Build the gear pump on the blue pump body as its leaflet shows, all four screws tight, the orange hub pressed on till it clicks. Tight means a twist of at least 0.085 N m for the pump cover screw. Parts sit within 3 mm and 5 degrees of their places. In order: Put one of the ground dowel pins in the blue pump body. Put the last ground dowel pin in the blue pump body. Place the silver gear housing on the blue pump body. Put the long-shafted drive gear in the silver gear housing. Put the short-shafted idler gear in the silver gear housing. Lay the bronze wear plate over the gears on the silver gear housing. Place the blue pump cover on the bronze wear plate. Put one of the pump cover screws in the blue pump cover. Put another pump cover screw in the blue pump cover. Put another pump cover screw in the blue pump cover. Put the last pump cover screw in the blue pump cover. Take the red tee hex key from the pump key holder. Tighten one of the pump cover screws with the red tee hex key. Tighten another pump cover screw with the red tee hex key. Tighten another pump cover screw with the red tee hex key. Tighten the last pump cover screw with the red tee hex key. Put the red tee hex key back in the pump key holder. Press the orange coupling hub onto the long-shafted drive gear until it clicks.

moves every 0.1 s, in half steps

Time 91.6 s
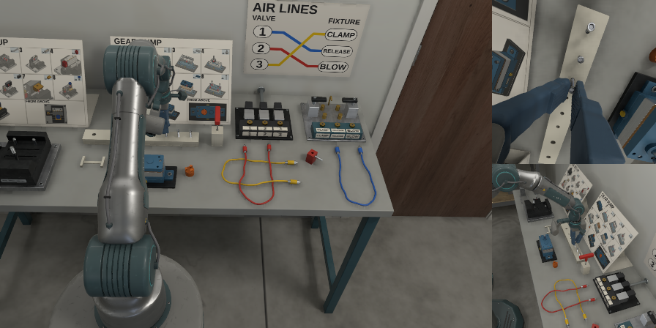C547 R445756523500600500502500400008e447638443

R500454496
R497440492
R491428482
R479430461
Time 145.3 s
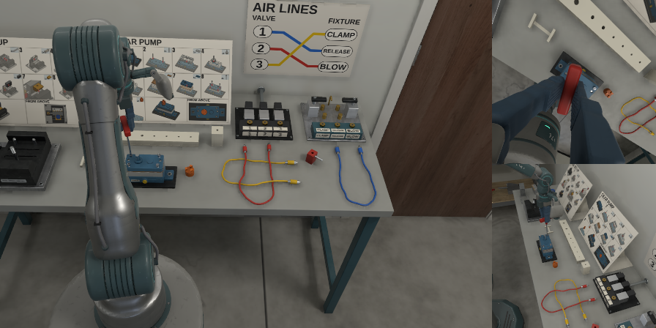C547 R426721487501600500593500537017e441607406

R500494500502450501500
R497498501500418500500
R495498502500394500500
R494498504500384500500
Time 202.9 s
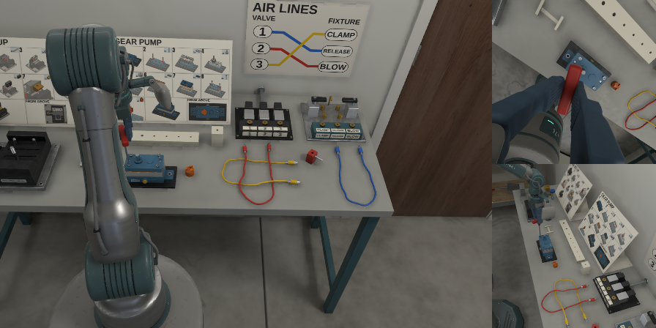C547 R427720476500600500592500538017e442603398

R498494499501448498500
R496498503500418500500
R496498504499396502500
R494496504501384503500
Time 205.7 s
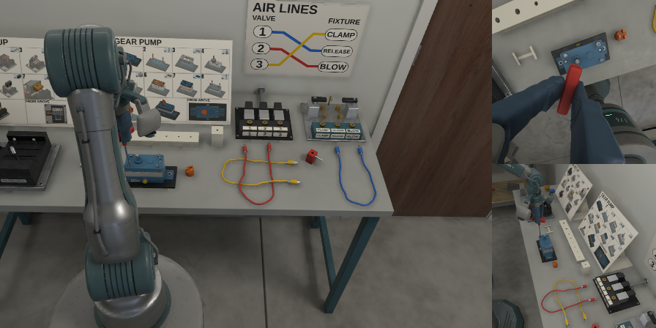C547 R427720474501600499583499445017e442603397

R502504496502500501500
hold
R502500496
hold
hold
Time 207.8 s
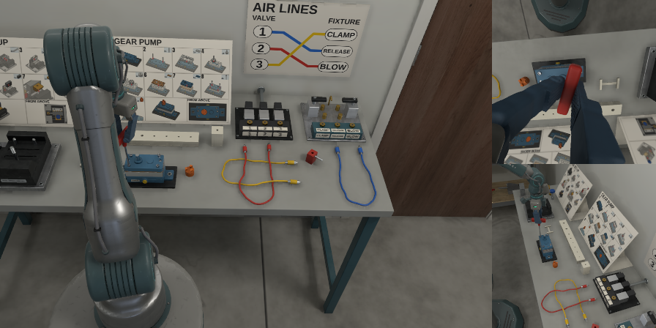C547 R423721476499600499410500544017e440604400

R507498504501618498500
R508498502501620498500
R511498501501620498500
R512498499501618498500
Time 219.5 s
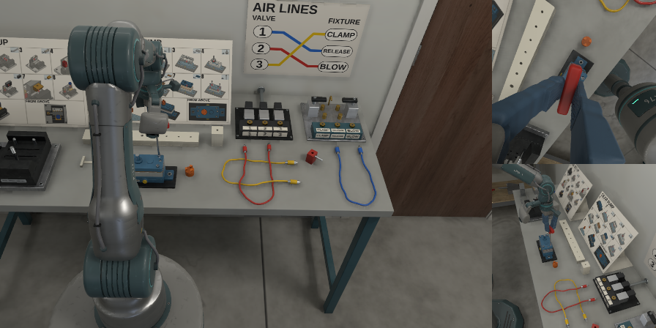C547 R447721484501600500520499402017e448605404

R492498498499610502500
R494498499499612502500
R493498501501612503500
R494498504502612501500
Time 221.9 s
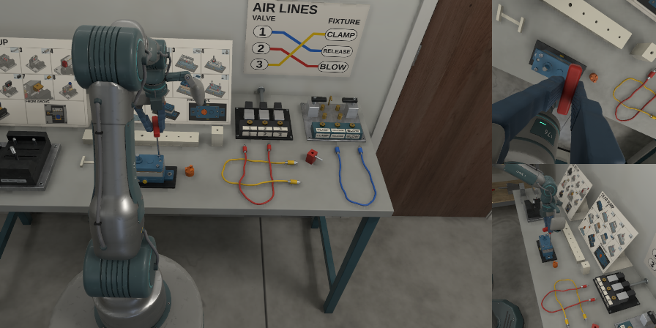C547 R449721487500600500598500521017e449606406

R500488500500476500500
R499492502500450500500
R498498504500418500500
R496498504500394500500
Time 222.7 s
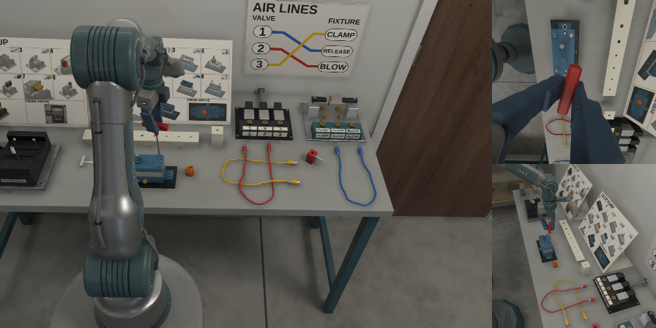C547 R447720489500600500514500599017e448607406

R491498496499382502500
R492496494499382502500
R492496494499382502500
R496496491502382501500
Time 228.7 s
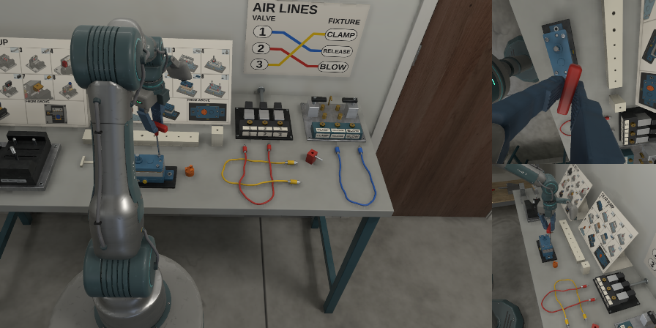C547 R447720489501600500535500594017e448607407

R492496498501382503500
R491496496500382500500
R492496494500382500500
R493498492499380502500
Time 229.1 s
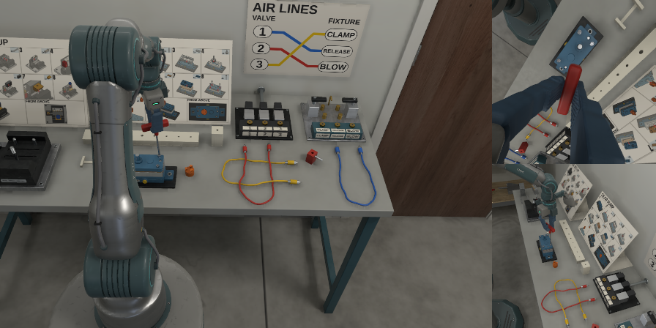C547 R445720488500600501450500587017e448606406

R496498491499380502500
R496498491499382502500
R496496489499382502500
R499496488500380500500
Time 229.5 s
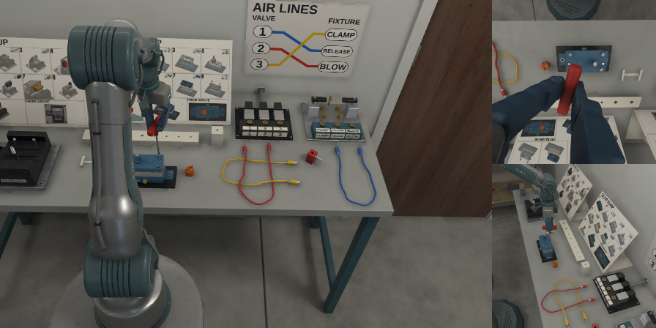C547 R444720487499600500401499516017e447606405

R504496488500380500500
R505498489499382502500
R505498489499382502500
R507498490500380500500
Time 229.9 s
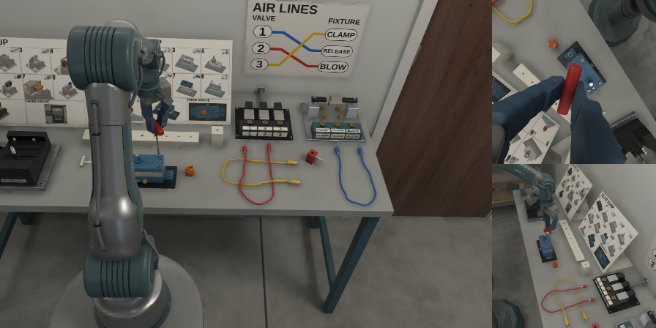C547 R445720485499600500425499434017e448605404

R509496491500380500500
R512496495500382500500
R511498496500382500500
R510498498501380498500
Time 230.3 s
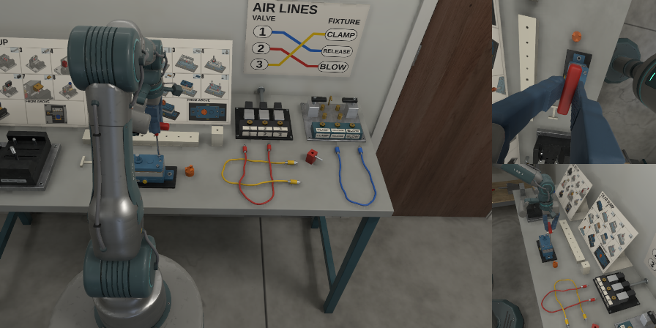C547 R447720484499600499504499400017e448605404

R509498500501384498500
R508496502500406500500
R506498501500432500500
R504500500500464500500
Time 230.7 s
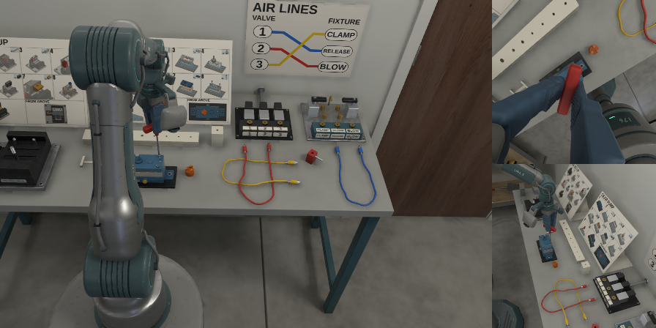C547 R448720485500600499568499426017e449605404

R501502498500488500500
R501502498502498501500
R499504497
hold
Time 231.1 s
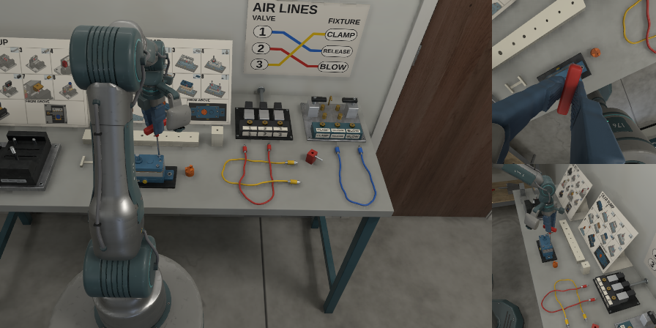C547 R448721485500600500572500431017e449606405

R501500498500500500500
hold
hold
R500496496500524500500
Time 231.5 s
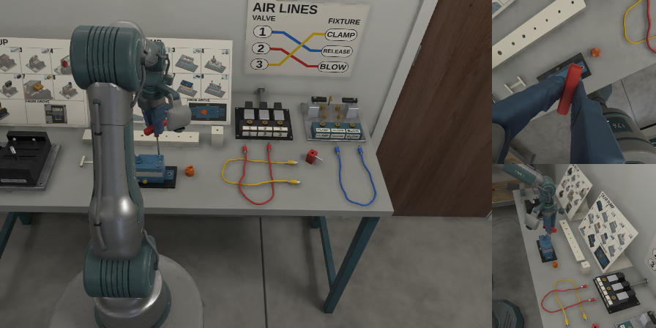C547 R448721485500600499572500431017e449606405

R496496494500552500500
R494496495501582498500
R492496494500606500500
R493496496499616502500
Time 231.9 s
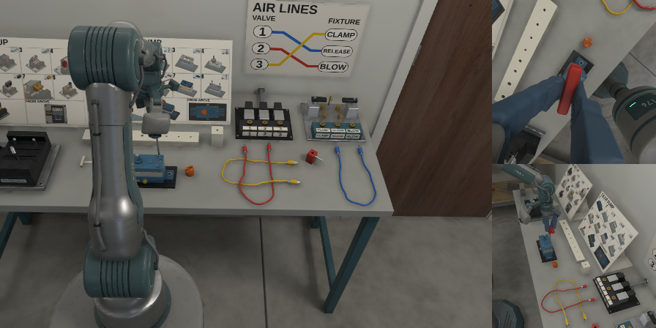C547 R447721484501600499523499403017e448605404

R492496498501618503500
R491496500502620501500
R493496501502620501500
R494496504502620501500
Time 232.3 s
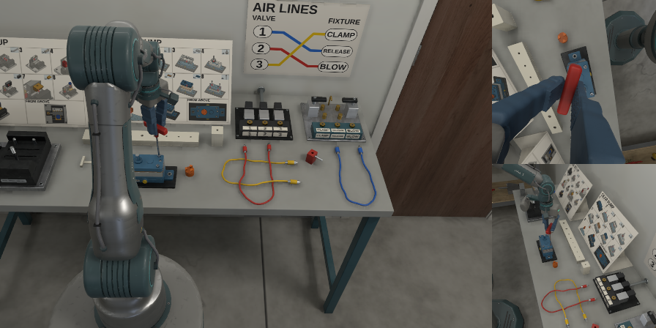C547 R445721485500600499439500420017e448606405

R495496506502620501500
R496496507502618501500
R499496506502618501500
R501496507503620499500
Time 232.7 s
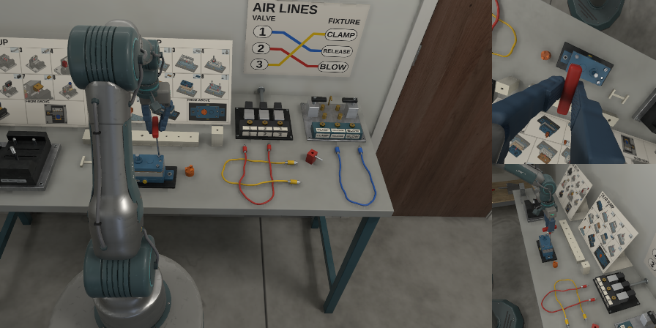C547 R444721486500600499400500497017e447606406

R504496506503620499500
R505496507503618499500
R506496505503618499500
R509496504501620498500
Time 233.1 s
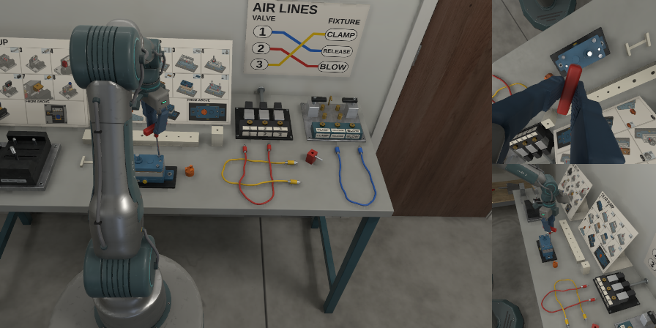C547 R445721488500600500434500575017e448607407

R510496503501620498500
R511496501501618498500
R511496496501618498500
R509498496501620498500
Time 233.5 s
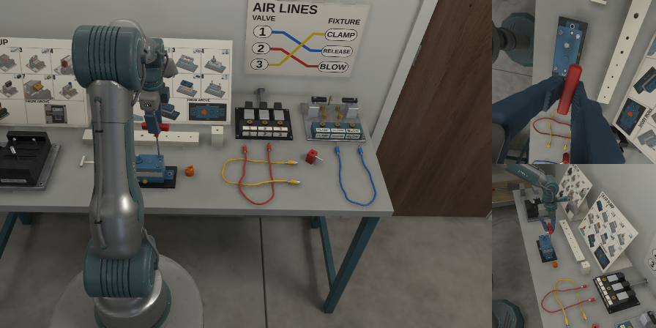C547 R447721489499600500517500599017e448607408

R510498494501620498500
R508498493501618498500
R506498492501614498500
R504498491499594497500
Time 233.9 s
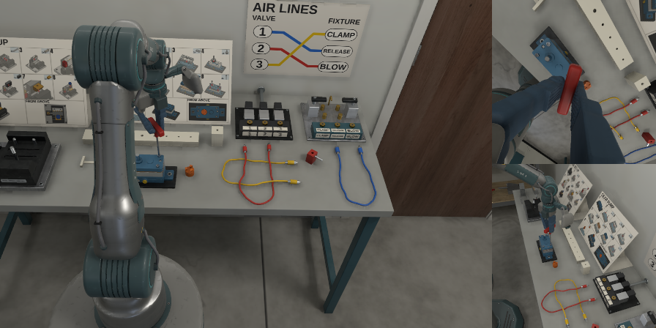C547 R448721488500600500581500559017e449607407

R504496493500570500500
R503492495500538500500
R502486496500508500500
R500486500501476498500
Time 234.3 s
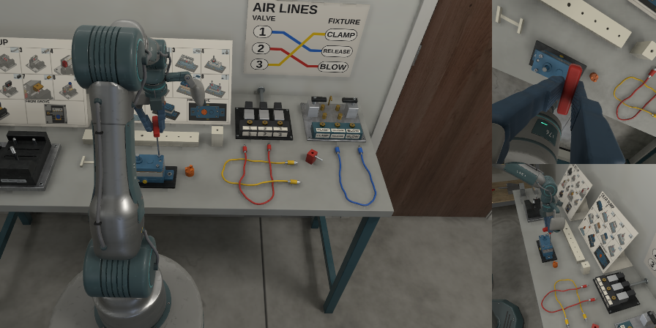C547 R449720487500600500598500521017e449606406

R499494502500448500500
R496498503500418500500
R496498504500394500500
R494496504502384501500
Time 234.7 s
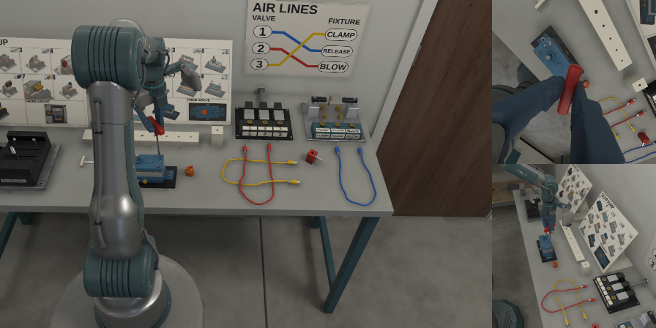C547 R448720488501600500572500570017e449607406

R492498503502382501500
R493498501501382503500
R492498498499382502500
R493496496500382500500
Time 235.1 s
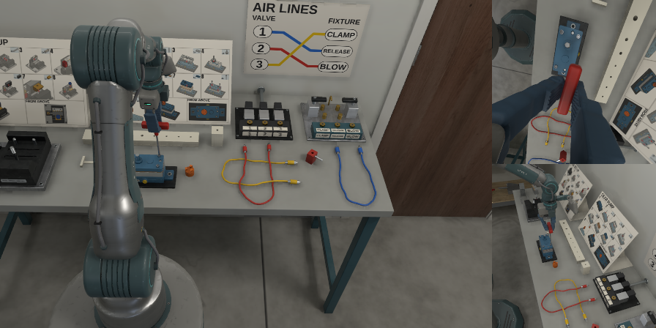C547 R446720489500600500492500600017e448607407

R492496494502382501500
R494498490501380503500
R494498490499380502500
R496496491500382500500
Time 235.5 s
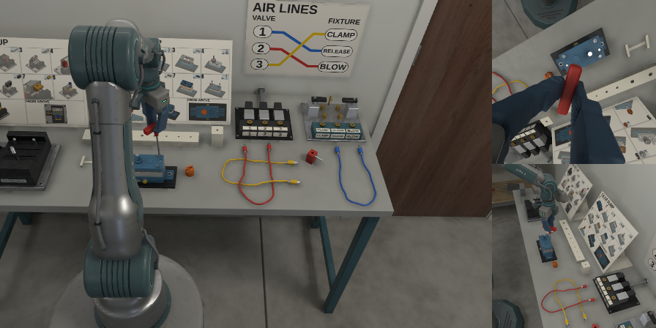C547 R445720488500600501424499565017e448606406

R496496489500382500500
R500496487499380502500
R504498488497380501500
R505498489500382500500
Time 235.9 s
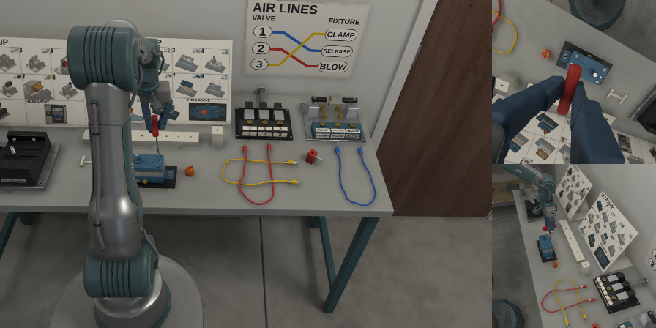C547 R444720486499600500404499472017e448606405

R507498490500382500500
R507496490500380500500
R509498491500380500500
R510498494500382500500
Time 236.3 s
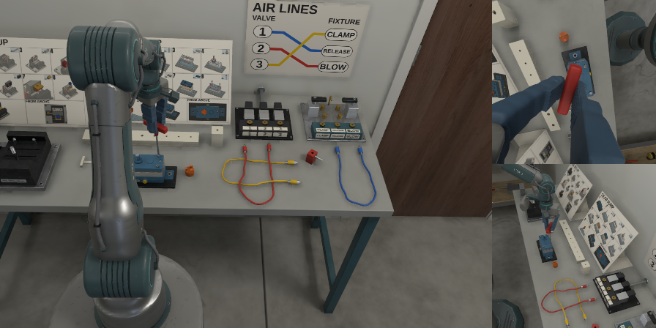C547 R446720484499600500461499408017e448605404

R511496496500382500500
R512496499500380500500
R511498501501384498500
R508498502501406498500
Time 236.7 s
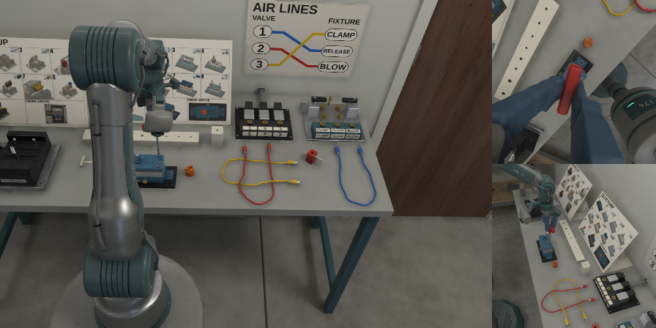C547 R448720484500600499546499411017e449605404

R504498502500432500500
R503498499500464500500
R501500498500488500500
R500504496502498501500
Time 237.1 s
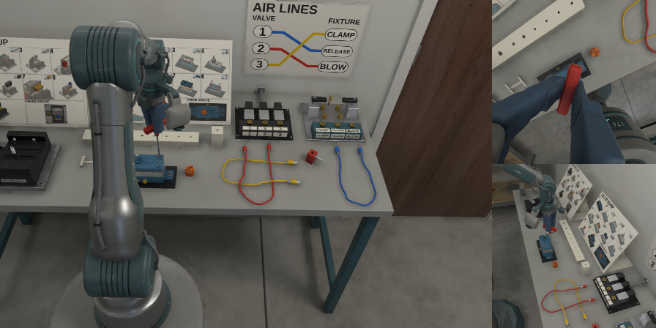C547 R448720485500600499572499430017e449606405

R501506498
hold
R501498498500500500500
hold
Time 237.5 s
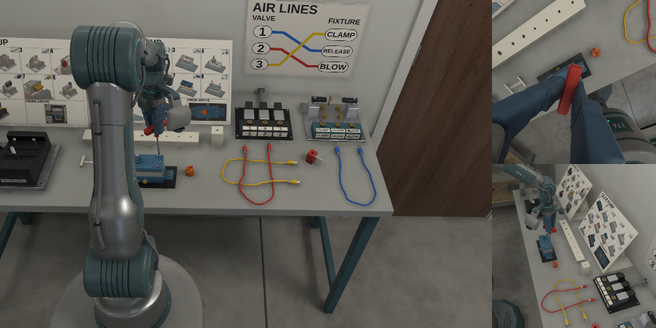C547 R448721485500600499572500430017e449606405

hold
R500496496500524500500
R498496495500552500500
R494498495500582500500
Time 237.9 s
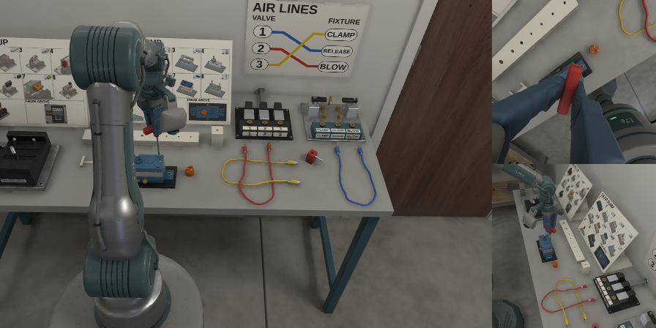C547 R448721485500600499558500419017e449606405

R492498494500606500500
R491498496500618500500
R492498498502618501500
R493498501502618501500
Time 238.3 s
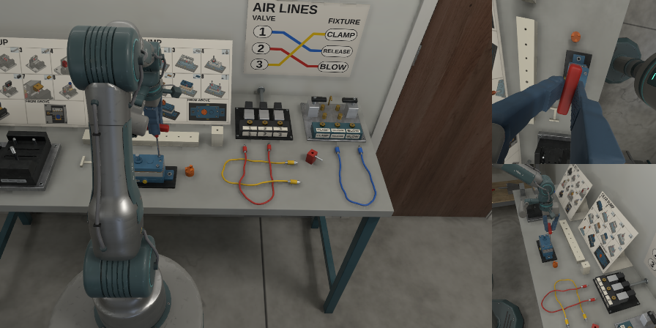C547 R446721484501600499479500402017e448606404

R493498501502620501500
R494498504502620501500
R496498504502618501500
R497498505502618501500
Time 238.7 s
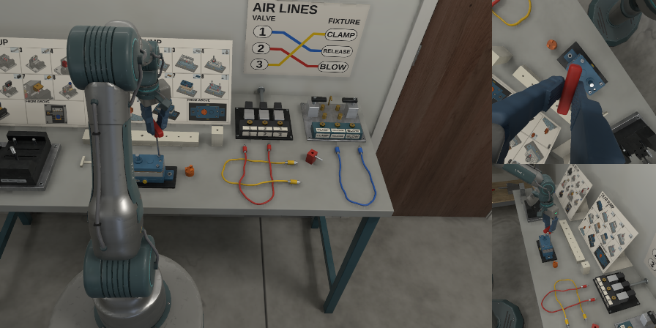C547 R444721485500600499411500454017e447606405

R499498506502620501500
R501498507503620499500
R503498508503620499500
R505498507503618499500
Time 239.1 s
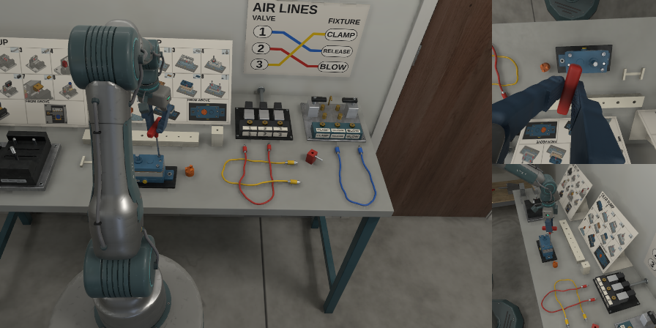C547 R444721487500600500408500540017e447607407

R506498505503618499500
R509498504503620499500
R510498503503620499500
R511498501501618498500
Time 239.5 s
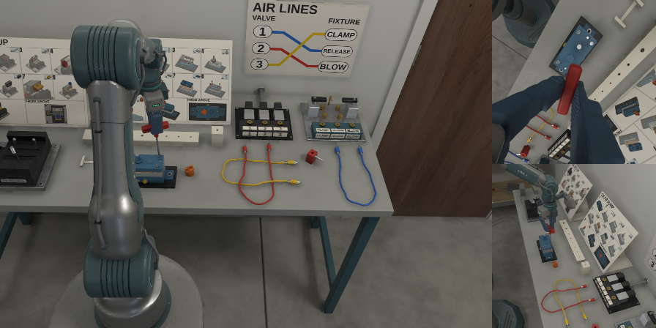C547 R446721489500600500473500596017e448607407

R510498498501618498500
R509498496501620498500
R510498494501620498500
R508498493501620498500
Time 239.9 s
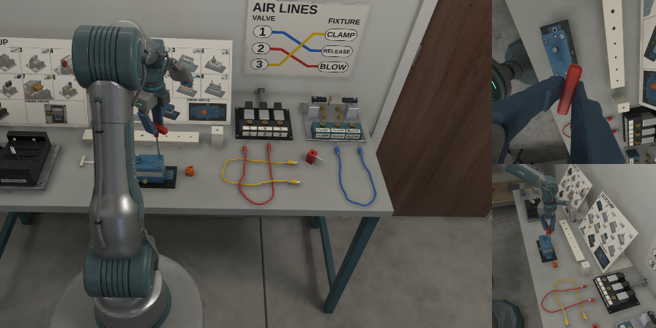C547 R448721488500600500558500582017e449607407

R507498490501614498500
R504498491501594498500
R504496493500568500500
R502492496498536499500
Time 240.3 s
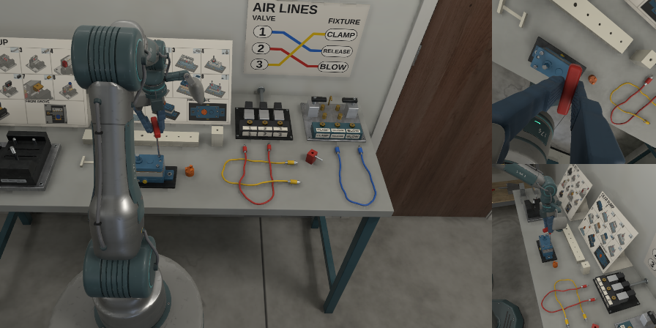C547 R449721487500600500597500525017e449606406

R501488498500508500500
R501488498500478500500
R500492500500450500500
R498496504500418500500
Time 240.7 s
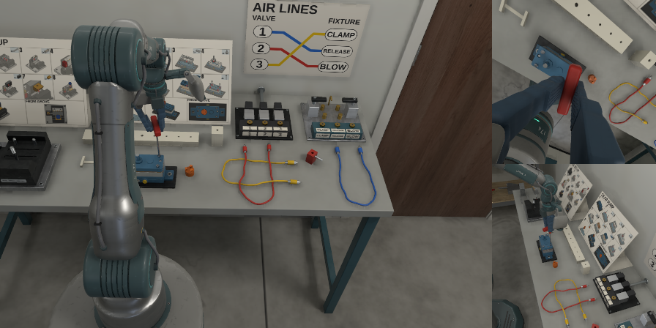C547 R449720487500600500593500537017e449606406

R495498506502394501500
R494498504502384501500
R493498501502382501500
R491498500500382500500
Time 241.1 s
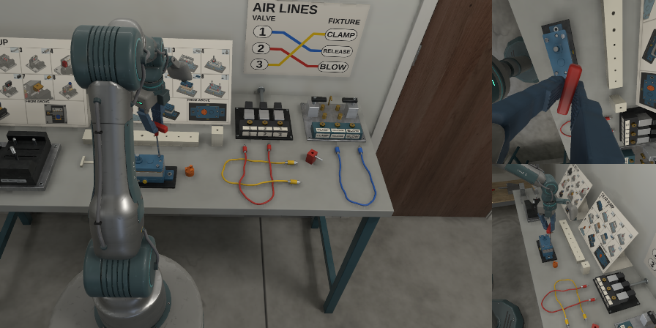C547 R447720489501600501535499594017e448607407

R492498498499382502500
R493496496499380502500
R492496494501380503500
R493496492501382503500
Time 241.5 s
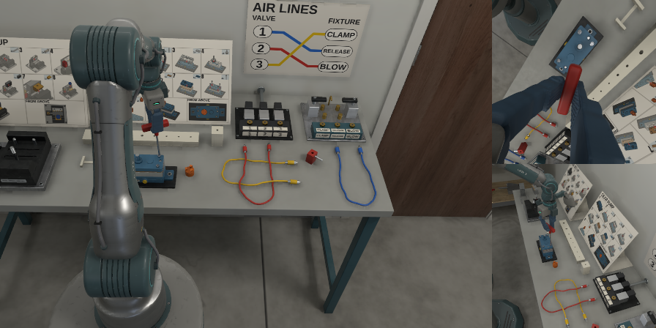C547 R445720488500600500450500586017e448607406

R494498490500382500500
R496498489500380500500
R498496490499380502500
R501496489499382502500
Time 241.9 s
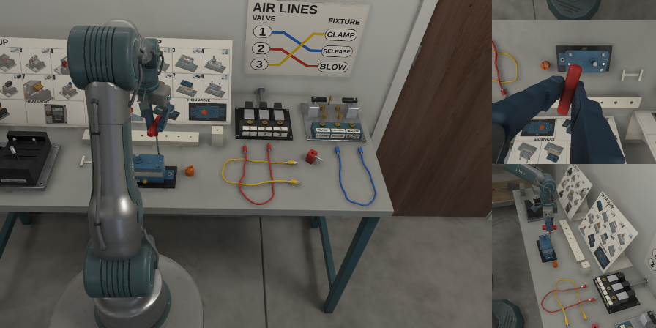C547 R444720487499600500401499516017e447606405

R504498488500382500500
R504498487500380500500
R505496489500380500500
R507496490498382499500
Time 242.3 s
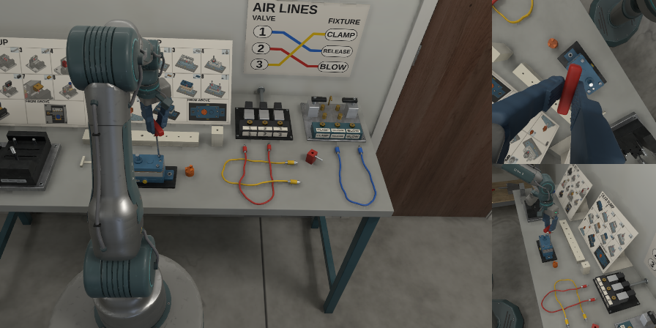C547 R445720485499600500425500433017e448605404

R508498493498382499500
R509498496500380500500
R511498496500380500500
R512496499500382500500
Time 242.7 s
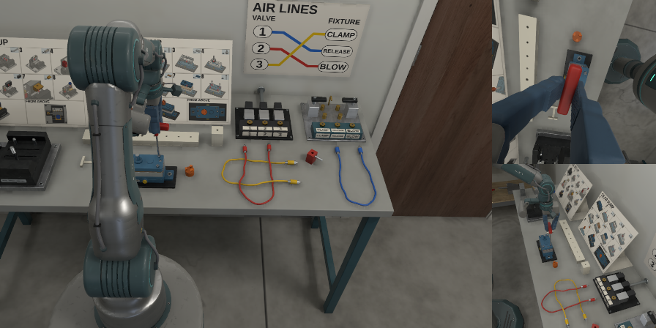C547 R447720484500600499504499400017e448605404

R511496501500386500500
R508498502500406500500
R504498500500432500500
R503500499500462500500
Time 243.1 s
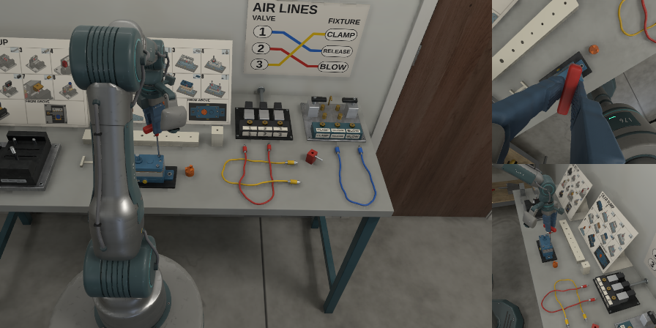C547 R448720485500600499567499426017e449606404

hold
R501504498
R501504498502500501500
hold
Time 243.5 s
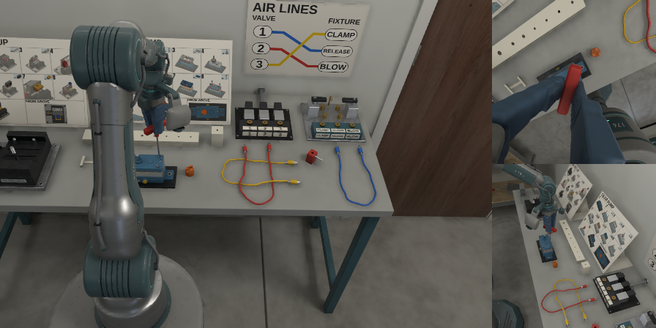C547 R448721485500600499572499431017e449606405

R502498496
hold
hold
R499498497500522500500
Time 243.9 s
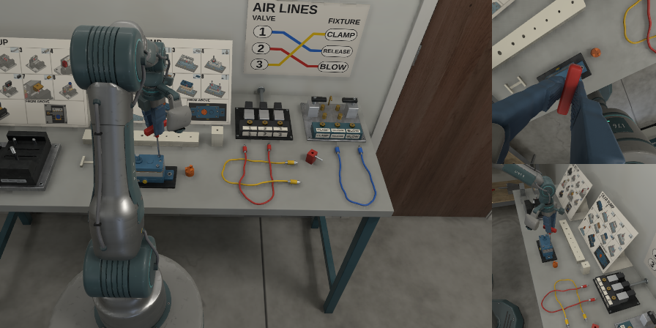C547 R448721485500600500572500431017e449606405

R496498496500548500500
R494496495501578498500
R494496495500598500500
R493496496502608501500
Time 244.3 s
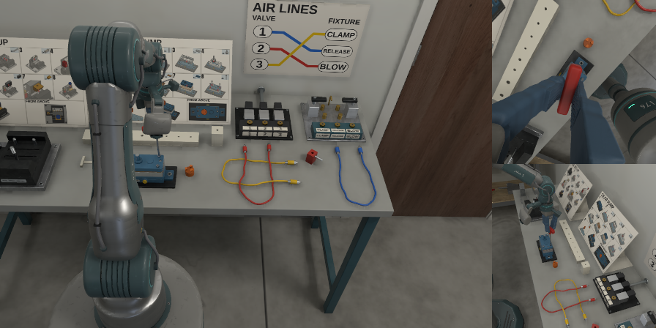C547 R447722484501600499527499404017e448606405

R493496496502612501500
R494498499502612501500
R493498501502612501500
R494498504502610501500
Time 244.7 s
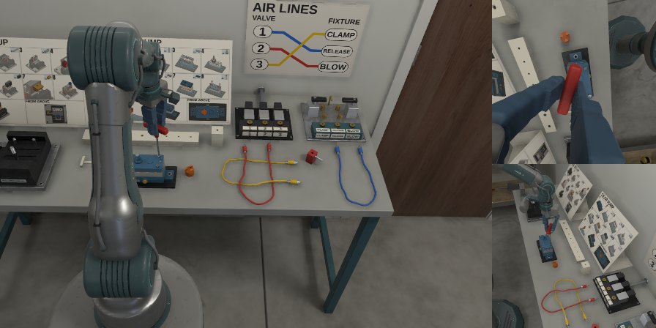C547 R446722484500600499456500410017e448606405

R496498504502610501500
R497498505502612501500
R497498505502612501500
R499498506503610499500
